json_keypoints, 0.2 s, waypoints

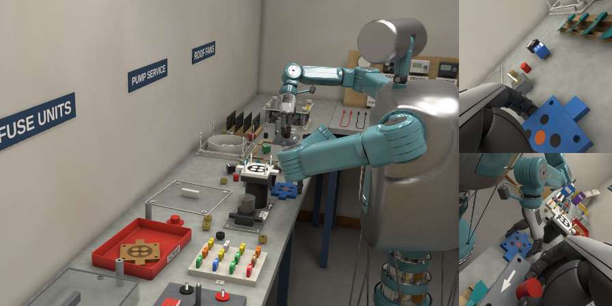R 446 -350 154, -1 0 -100, 1 100 0, 19, tips 15 30 124, 23 64 125, 6 64 125. L 407 -151 15, 1 0 -100, -100 1 -1, 78, tips 15 -1 126, 24 -94 126, 6 -95 125. Base. Camera 184 1537 699, 23 -92 -32, -97 -26 4
{"right": {"points": [446.9, -350.5, 274.3, 445.9, -369.5, 154.3, 446.4, -330.7, 154.4], "thumb": [14.6, 30.0, 124.1], "index": [23.5, 63.9, 125.3], "middle": [6.3, 63.9, 125.1]}, "left": {"points": [405.7, -151.3, 134.7, 358.0, -150.6, 14.2, 456.1, -152.1, 15.3], "thumb": [15.2, -1.5, 125.5], "index": [23.6, -94.4, 125.8], "middle": [6.2, -94.7, 125.2]}, "base": [0.0, 0.0, 0.000]}

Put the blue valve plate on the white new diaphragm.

{"right": {"points": [446.6, -350.3, 274.8, 445.8, -361.9, 154.7, 446.1, -337.9, 154.8], "thumb": [16.2, 44.0, 120.1], "index": [21.9, 55.1, 122.3], "middle": [6.5, 57.4, 123.0]}, "left": {"points": [405.4, -151.4, 136.7, 365.4, -150.8, 16.2, 448.8, -151.9, 17.3], "thumb": [16.3, -30.8, 124.3], "index": [22.6, -79.1, 126.4], "middle": [6.1, -80.2, 124.4]}, "base": [0.0, 0.1, 0.000]}
